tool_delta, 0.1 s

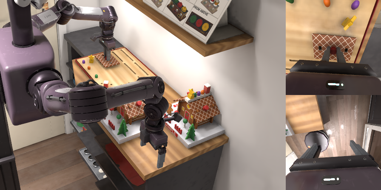R 88 977 978, 0 100 0, 48 0 -88, 110. L -135 1125 1867, 0 100 0, -52 1 86, 20. Base. Camera 1169, 3 59 80, 100 -6 0

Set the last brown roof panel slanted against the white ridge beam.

R500500500500500500500 L491483491501500503480 B500500500
